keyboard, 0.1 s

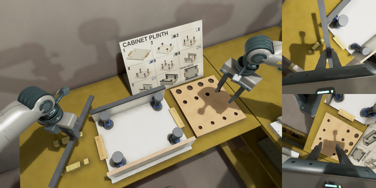R 359 638 403, 0 100 0, -63 0 78, 60. L -277 666 236, 6 100 -1, 97 -6 -22, 20. Base. Camera 817, -1 84 54, 100 1 0

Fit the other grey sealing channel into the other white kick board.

L> d23 r2 s5 e4 x20
